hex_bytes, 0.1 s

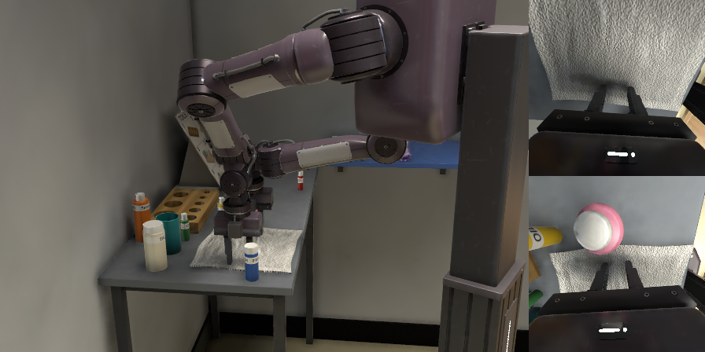R -46 672 1523, 1 100 9, 99 0 -15, 30. L -77 672 1344, 0 100 0, 99 0 -15, 38. Base. Camera 688, -1 32 95, 100 2 0

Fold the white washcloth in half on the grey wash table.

800800800800800800A38800800800800800800A6B800800800
